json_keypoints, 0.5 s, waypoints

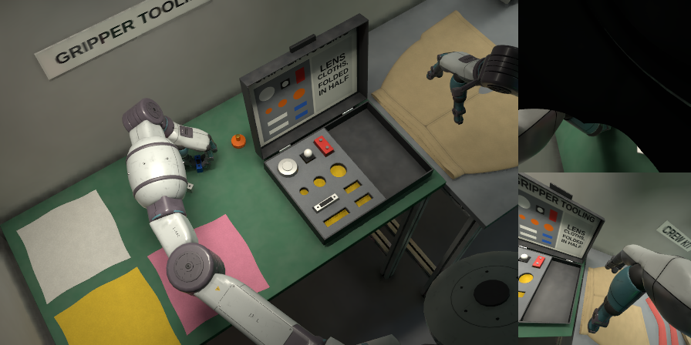R 705 -201 328, 0 0 -100, 100 0 0, 119, tips 21 -14 152, 30 130 154, 6 130 155. L 883 432 32, 0 1 -100, 13 99 0, 13, tips 22 -42 153, 30 -76 154, 5 -75 155. Base. Camera -17 433 1490, 48 -10 -87, -27 -96 -4
{"right": {"points": [705.2, -201.2, 448.0, 635.7, -201.2, 328.0, 774.7, -201.2, 328.0], "thumb": [21.3, -13.5, 151.9], "index": [30.0, 129.6, 153.6], "middle": [5.7, 130.2, 154.5]}, "left": {"points": [883.0, 431.9, 152.0, 884.8, 448.9, 32.1, 880.6, 416.0, 31.9], "thumb": [22.0, -41.5, 153.2], "index": [30.1, -75.5, 154.4], "middle": [5.4, -74.7, 154.8]}, "base": [0.0, 0.0, 0.000]}

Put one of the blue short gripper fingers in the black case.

{"right": {"points": [705.3, -201.1, 448.0, 635.7, -201.2, 328.0, 774.7, -201.1, 328.0]}, "left": {"points": [880.9, 430.2, 188.8, 881.3, 440.8, 68.9, 879.5, 420.9, 68.8], "thumb": [22.6, -53.0, 150.1], "index": [29.9, -68.9, 152.5], "middle": [6.2, -69.8, 152.7]}}
